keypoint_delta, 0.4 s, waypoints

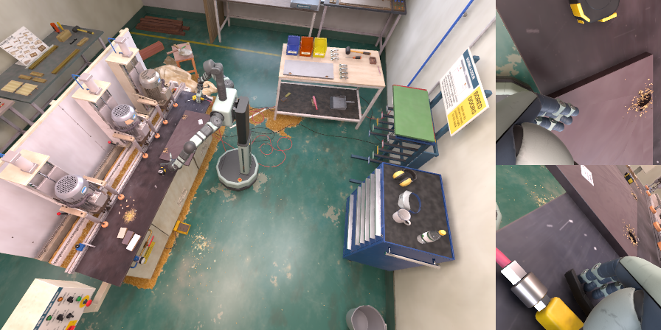R -546 1790 1862, 0 100 0, -34 0 -94, 80, tips 13 -7 104, 18 85 105, 3 87 105, -10 85 102. L -697 1679 1052, -29 5 96, -2 -100 5, 81, tips 13 11 103, 18 -89 104, 3 -90 106, -10 -90 102. Base. Camera 1803, -2 87 50, 100 2 0

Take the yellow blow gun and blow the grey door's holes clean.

R500500500495500487504500514t500509500i500494500m500493500r500494500 L500500500t499499501i500500500m501500500r500500500 B500500500
